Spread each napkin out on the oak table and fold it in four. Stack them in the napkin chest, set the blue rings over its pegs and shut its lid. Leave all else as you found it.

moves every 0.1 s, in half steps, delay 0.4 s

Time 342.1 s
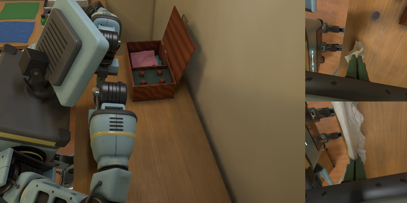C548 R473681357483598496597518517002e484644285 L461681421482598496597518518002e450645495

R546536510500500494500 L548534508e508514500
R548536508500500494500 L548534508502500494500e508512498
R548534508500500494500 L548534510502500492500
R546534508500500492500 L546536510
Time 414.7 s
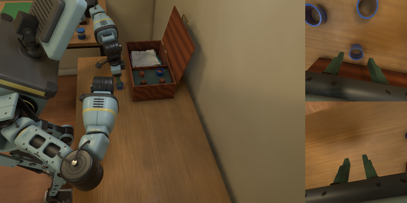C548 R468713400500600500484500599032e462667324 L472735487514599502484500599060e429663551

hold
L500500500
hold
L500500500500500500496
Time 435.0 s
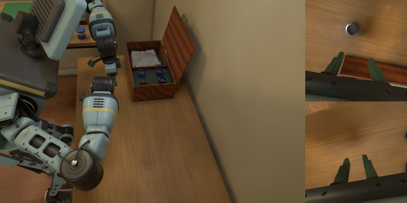C548 R468713400500600500484500599032e462667324 L465715462514599503484500599061e436647534

L493544488
L496536492
L498520494
L498506498
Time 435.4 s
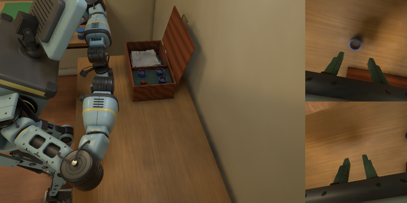C548 R468713400500600500484500599032e462667324 L460725457514599502484500599061e440650529

hold
hold
L502516502
L502532502
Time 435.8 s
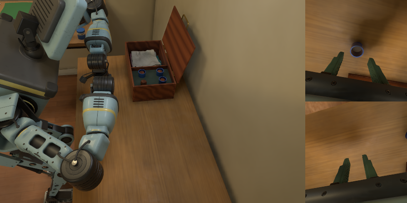C548 R468713400500600500484500599032e462667324 L459729456514599502484500599061e442653528

L502538502
L502538500e508516492
L502538500e508514492
L502536500
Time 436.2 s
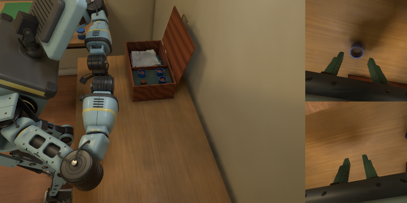C548 R468713400500600500484500599032e462667324 L459733456514599502484500599061e443655528

L502522500
hold
hold
hold
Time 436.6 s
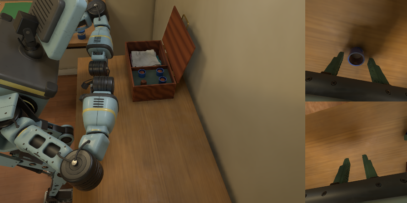C548 R468713400500600500484500599032e462667324 L460742456514599502484500599061e445659526

L500500502500498500496
hold
L500500500
L500500500500500500496
hold
L500500500500502500496
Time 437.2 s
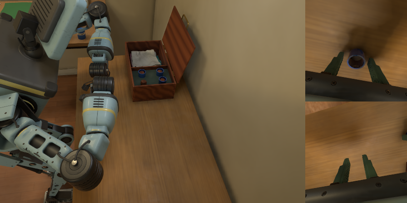C548 R468713400500600500484500599032e462667324 L460742457514599502483500599057e445659526

hold
L500500500500500500496
hold
L500500500500500500496
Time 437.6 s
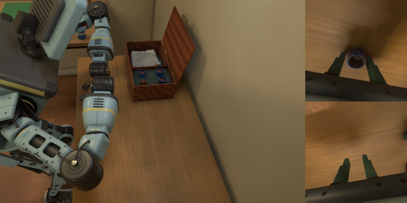C548 R468713400500600500484500599032e462667324 L460742457514599502483500599049e445660526

hold
L500500500500500500496
hold
hold
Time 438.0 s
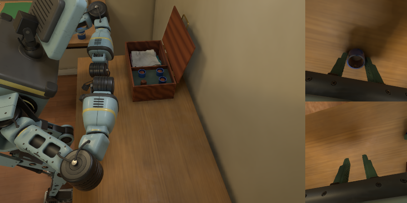C548 R468713400500600500484500599032e462667324 L460742457514599502484500599041e445660526

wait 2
L500480500
L502460500
L504446502
L508438502
L514434505e482462507
L520432507
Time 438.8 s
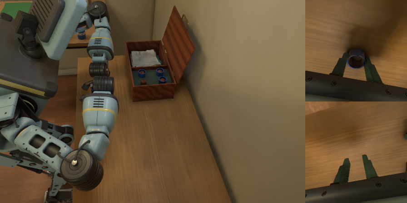C548 R468713400500600500484500599032e462667324 L460739457514599502484500599041e444657527

L528432511
L537434516
L547442520
L551450520
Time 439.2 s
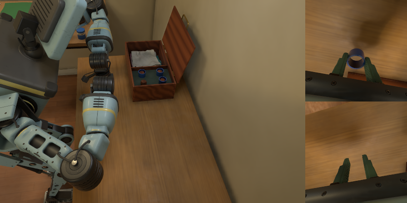C548 R468713400500600500484500599032e462667324 L462725458514599502484500599041e440650529

L555460523e494490502
L559470525e496492502
L563476529
L567482529
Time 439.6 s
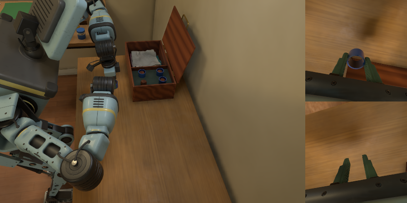C548 R468713400500600500484500599032e462667324 L471711461514599502484500599041e438647532

L569490529
L569496527
L563500525e513510485
L557502521e511508484
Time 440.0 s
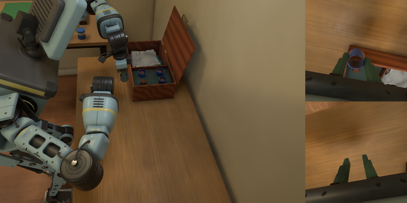C548 R468713400500600500484500599032e462667324 L484705467513599502484500599041e438647532

L545504516e511510486
L533508514e511510488
L518504507
L506500502
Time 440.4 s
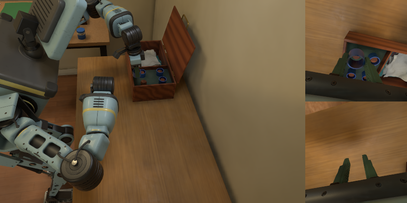C548 R468713400500600500484500599032e462667324 L499704473513599502484500599041e441650528

hold
hold
L500510500
L500520500
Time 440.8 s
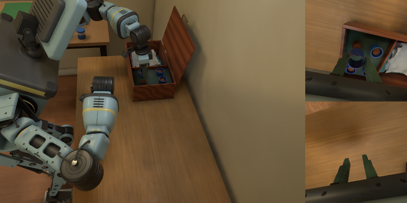C548 R468713400500600500484500599032e462667324 L505705475514599502484500599041e442651527

L500530500
L500534500
L500538500
L498538500
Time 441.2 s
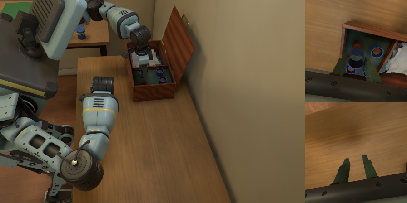C548 R468713400500600500484500599032e462667324 L505707475514599502484500599041e442652527

L498538500
L500536500e504512500
L500530500e502508500
L500520498e500506502
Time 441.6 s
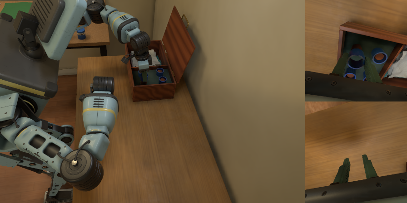C548 R468713400500600500484500599032e462667324 L505715475514599502484500599041e443656528

hold
L500502500
hold
hold
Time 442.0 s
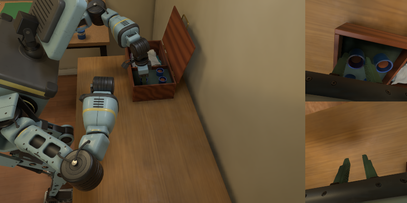C548 R468713400500600500484500599032e462667324 L505722475514599502484500599041e444659528

L500500500500500500510
L500500500500500500506
hold
hold
hold
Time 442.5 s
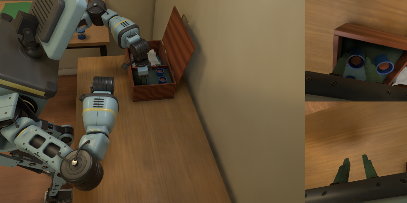C548 R468713400500600500484500599032e462667324 L505722475514599502484500599044e444659528

hold
L500480500
L498458500
L498442502
L498440502
L498460500
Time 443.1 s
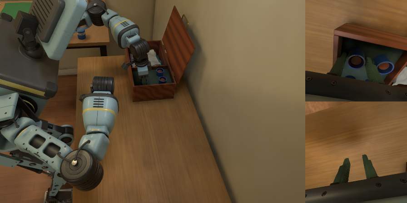C548 R468713400500600500484500599032e462667324 L505719475514599502484500599047e444658528

hold
hold
hold
hold
